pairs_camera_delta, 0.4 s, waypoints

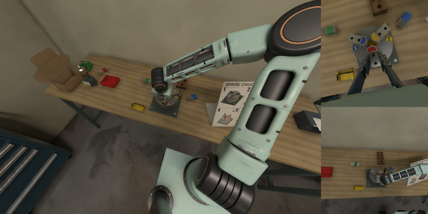R 28 -58 700, 12 19 97, 95 25 -16, 30. Base. Camera 1516, 0 -55 -84

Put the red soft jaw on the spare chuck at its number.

rotation rx=+0.2 ry=+0.0 rz=+0.0 grip=+12 | base forward=+0 left=+0 turn_left=+0.0
